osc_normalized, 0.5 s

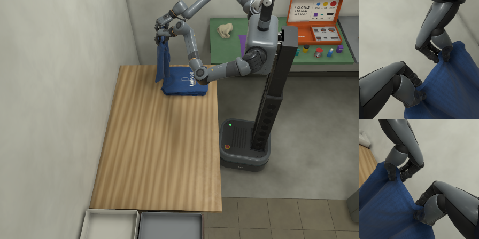R 715 -141 424, 33 9 -94, 75 58 32, 3, tips 14 33 124, 24 51 125, 6 53 124, -13 47 120. L 690 -37 427, 34 8 -94, -93 19 -32, 3, tips 18 -31 123, 24 -51 125, 6 -51 125, -13 -49 121. Base. Camera 187 1486 1758, 15 -56 -81, -98 -20 -5

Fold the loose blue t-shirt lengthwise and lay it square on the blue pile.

[0.106, 0.045, -0.004, 0.002, -0.001, -0.014, 1.00, 0.000, 0.000, 0.000, 0.000, 0.000, 0.000, 0.000, 0.000, 0.000, 0.000, 0.000, 0.000, 0.118, 0.050, 0.000, 0.010, -0.010, -0.011, 1.00, 0.000, 0.000, 0.000, 0.000, 0.000, 0.000, 0.000, 0.000, 0.000, 0.000, 0.000, 0.000, 0.000, 0.000, 0.000]
